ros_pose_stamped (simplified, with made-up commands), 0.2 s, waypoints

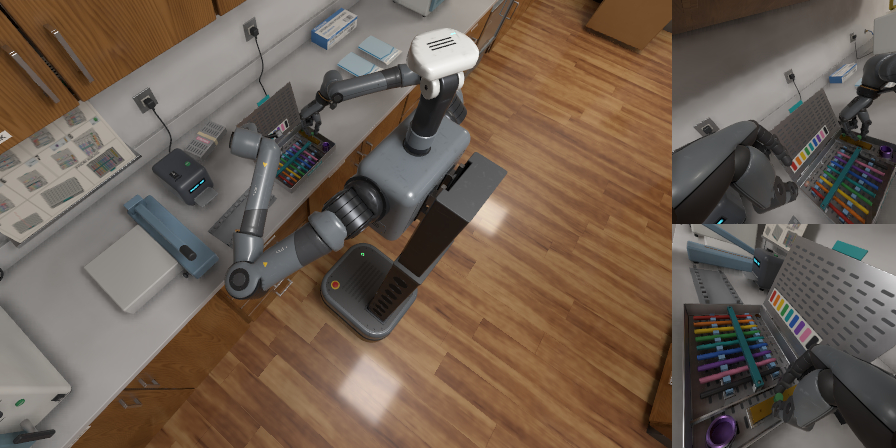R 539 -146 50, -24 11 -96, 74 67 -11, 0, tips 16 34 124, 24 57 125, 6 44 70, -13 40 63. L 496 139 253, -2 -27 -96, -93 35 -8, 11, tips 17 -27 123, 25 -65 125, 6 -44 75, -13 -40 67. Base. Camera -122 539 1121, 26 -36 -90, -76 -65 4
right_pose: {position: {x: 0.5388, y: -0.1459, z: 0.0504}, orientation: {x: -0.407, y: -0.904, z: -0.001, w: 0.132}}
right_gripper: {position: 0.0004}
right_thumb: {thumb_x: 0.0165, thumb_y: 0.0338, thumb_z: 0.1236}
right_index: {index_x: 0.0244, index_y: 0.0575, index_z: 0.1252}
right_middle: {middle_x: 0.0056, middle_y: 0.0439, middle_z: 0.0700}
right_ring: {ring_x: -0.0132, ring_y: 0.0403, ring_z: 0.0630}
left_pose: {position: {x: 0.4957, y: 0.1389, z: 0.2528}, orientation: {x: 0.561, y: -0.816, z: 0.109, w: 0.086}}
left_gripper: {position: 0.0106}
left_thumb: {thumb_x: 0.0166, thumb_y: -0.0273, thumb_z: 0.1233}
left_index: {index_x: 0.0252, index_y: -0.0651, index_z: 0.1246}
left_middle: {middle_x: 0.0056, middle_y: -0.0438, middle_z: 0.0754}
left_ring: {ring_x: -0.0131, ring_y: -0.0400, ring_z: 0.0671}
base: {forward: 0.0000, left: 0.0000, turn_left: 0.000}

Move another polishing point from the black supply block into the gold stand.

right_pose: {position: {x: 0.5186, y: -0.1454, z: 0.0501}, orientation: {x: -0.407, y: -0.904, z: 0.008, w: 0.127}}
right_gripper: {position: 0.0000}
right_thumb: {thumb_x: 0.0167, thumb_y: 0.0363, thumb_z: 0.1237}
right_index: {index_x: 0.0238, index_y: 0.0551, index_z: 0.1252}
right_middle: {middle_x: 0.0056, middle_y: 0.0439, middle_z: 0.0699}
right_ring: {ring_x: -0.0131, ring_y: 0.0403, ring_z: 0.0636}
left_pose: {position: {x: 0.4947, y: 0.1395, z: 0.2535}, orientation: {x: 0.564, y: -0.814, z: 0.108, w: 0.086}}
left_gripper: {position: 0.0104}
left_index: {index_x: 0.0249, index_y: -0.0648, index_z: 0.1246}
left_middle: {middle_x: 0.0056, middle_y: -0.0438, middle_z: 0.0757}
left_ring: {ring_x: -0.0133, ring_y: -0.0399, ring_z: 0.0663}
base: {forward: 0.0000, left: 0.0000, turn_left: 0.001}
